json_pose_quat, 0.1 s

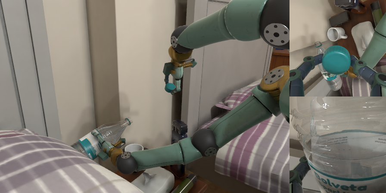R 647 -303 199, 66 -75 5, -18 -22 -96, 77, tips 0 -30 99, 0 58 89. L 398 -232 410, 10 -49 -87, -34 80 -49, 24, tips 0 16 96, 0 -19 96. Camera 504 416 605, -4 -95 -32, -100 4 0
{"right": {"position": [0.647, -0.303, 0.199], "rotation": [0.158, -0.333, 0.602, -0.708], "gripper": 0.077, "thumb": [0.000, -0.030, 0.099], "index": [0.000, 0.058, 0.089]}, "left": {"position": [0.398, -0.232, 0.410], "rotation": [0.002, -0.182, 0.949, -0.258], "gripper": 0.024, "thumb": [0.000, 0.016, 0.096], "index": [0.000, -0.019, 0.096]}}

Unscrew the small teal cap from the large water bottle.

{"right": {"position": [0.646, -0.302, 0.200], "rotation": [0.166, -0.324, 0.605, -0.708], "gripper": 0.062, "thumb": [0.000, 0.005, 0.086], "index": [0.000, -0.018, 0.076]}, "left": {"gripper": 0.010, "thumb": [0.000, -0.011, 0.079], "index": [0.000, 0.020, 0.069]}}
